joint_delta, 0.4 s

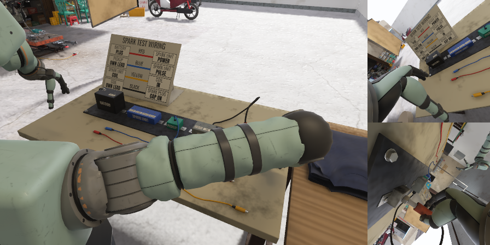R joints 65 102 -105 80 29 73 -57, 505 -542 87, 97 -2 -24, 4 100 6, 13, tips 12 27 104, 19 51 105, 3 55 103. L joints 118 61 -80 126 107 -101 124, 460 80 220, 0 1 -100, -100 0 0, 81, tips 13 10 103, 18 -89 104, 3 -90 105. Torso joints 189. Base. Camera -166 -334 572, 82 2 -57, 3 -100 1

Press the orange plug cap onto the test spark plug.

R495499499497500507494487t506524490i498478490m500497499 B500500500
